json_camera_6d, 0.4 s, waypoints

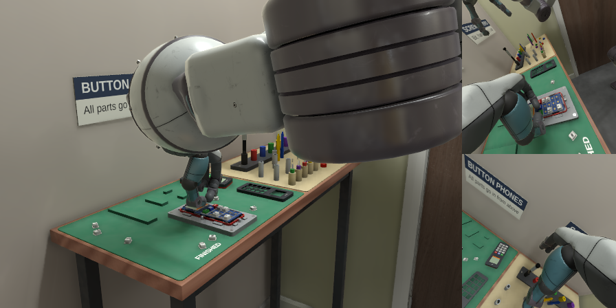R 80 -189 1068, 1 97 25, -87 -12 47, 119, tips 21 -14 152, 30 130 154, 6 130 155. L -56 103 802, 1 97 25, -37 23 -90, 2, tips 24 -42 133, 27 -74 136, 9 -54 92. Camera 1146, -1 -97 -25
{"right": {"position": [0.080, -0.189, 1.068], "rotation": [-0.487, 0.224, -0.844, -0.873, -0.116, 0.473], "gripper": 0.119, "thumb": [0.021, -0.014, 0.152], "index": [0.030, 0.130, 0.154], "middle": [0.006, 0.130, 0.155]}, "left": {"position": [-0.056, 0.103, 0.802], "rotation": [0.930, 0.084, -0.357, -0.367, 0.235, -0.900], "gripper": 0.002, "thumb": [0.024, -0.042, 0.133], "index": [0.027, -0.074, 0.136], "middle": [0.009, -0.054, 0.092]}}

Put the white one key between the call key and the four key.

{"right": {"position": [0.080, -0.189, 1.068], "rotation": [-0.487, 0.224, -0.844, -0.873, -0.115, 0.474], "gripper": 0.119, "thumb": [0.021, -0.014, 0.152], "index": [0.030, 0.130, 0.154], "middle": [0.006, 0.130, 0.155]}, "left": {"position": [-0.143, 0.115, 0.759], "rotation": [0.989, 0.033, -0.144, -0.148, 0.248, -0.957], "gripper": 0.002, "thumb": [0.024, -0.042, 0.133], "index": [0.027, -0.074, 0.136], "middle": [0.009, -0.054, 0.091]}}
